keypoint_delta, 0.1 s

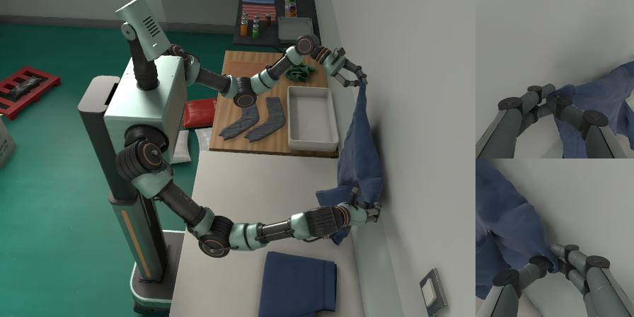R 419 907 619, 81 38 45, 57 -33 -75, 0, tips 0 -8 146, 12 3 147, -12 4 148. L 437 761 1040, 76 31 -57, -65 28 -71, 0, tips 0 -2 144, 12 -7 149, -12 -8 142. Base. Camera 1336, 1 74 67, 100 -1 0

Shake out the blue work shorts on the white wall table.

R498499500498501503503498496t500531480i500476486m500472483 L498499501500499499500499499t500475481i500532482m500506497 B476519500
